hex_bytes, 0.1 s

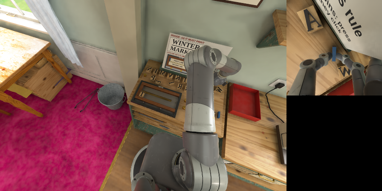R 545 835 560, 5 99 14, 85 -11 51, 9, tips 0 -18 176, 30 118 163, 0 14 178, -30 120 162. Base. Camera 877, 0 87 50, 100 0 0

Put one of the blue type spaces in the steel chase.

80680A7BD800800800FFF800800800800800800800800800800800800800800800
